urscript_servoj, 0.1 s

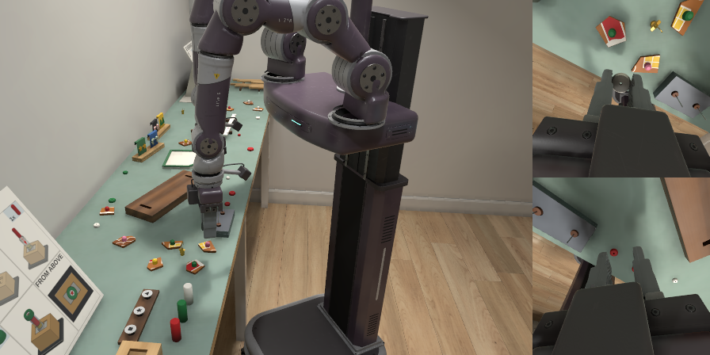R joints -18 27 45 107 -1 2 1, 327 -100 106, 1 0 -100, 31 -95 0, 30. L joints -9 42 29 101 -3 6 3, 409 136 90, 4 0 -100, -15 -99 0, 24. Torso joints 836. Base. Camera 655 983 678, -37 -81 -46, -91 42 1
servoj([-0.3184, 0.4696, 0.7770, 1.8601, -0.0133, 0.0273, 0.0165]) # right
rq_move(173) # right
servoj([-0.1562, 0.7357, 0.5000, 1.7542, -0.0550, 0.1125, 0.0570]) # left
rq_move(190) # left
set_torso([0.836])
set_base([0.000, 0.000, 0.0000])

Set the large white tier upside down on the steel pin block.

servoj([-0.0741, 0.4593, 0.7730, 1.9519, -0.0980, -0.0419, 0.1011]) # right
rq_move(165) # right
servoj([-0.2866, 0.6477, 0.6070, 1.8127, -0.0326, -0.0345, 0.0260]) # left
rq_move(253) # left
set_base([0.000, 0.000, 0.0001])
